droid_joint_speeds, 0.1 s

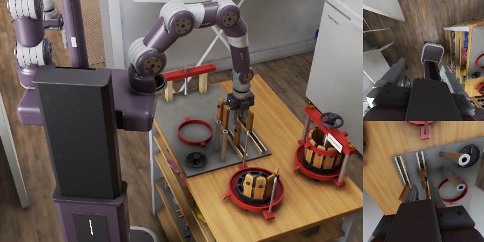R joints 64 41 40 86 1 13 90, 218 -517 160, 0 -1 -100, -43 90 -1, 32. L joints 7 8 15 125 0 32 -8, 346 225 386, 0 0 -100, 0 -100 0, 94. Torso joints 906. Base. Camera -1302 -404 1408, 77 6 -64, 8 -100 1

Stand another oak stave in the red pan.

[-0.01, 0.30, 0.03, -0.21, 0.00, -0.12, 0.00, 0.66, 0.00, 0.00, 0.00, 0.00, 0.00, 0.00, 0.00, 0.00, 0.000, 0.000, 0.000, 0.00]
